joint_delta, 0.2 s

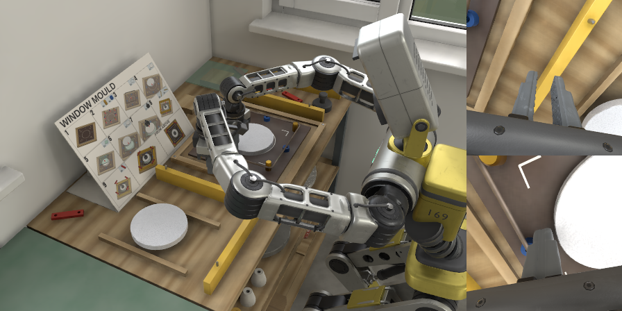R joints 102 6 -97 59 -77 91 60, 534 -17 832, 0 0 -100, -14 -99 0, 0. L joints 106 28 -94 75 -76 95 -116, 521 138 882, 1 -5 -100, -28 96 -5, 18. Torso joints 218. Base. Camera -17 1005 1773, 37 -67 -64, -89 -46 -2

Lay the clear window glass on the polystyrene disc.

R488505494513492485506500 B500500500
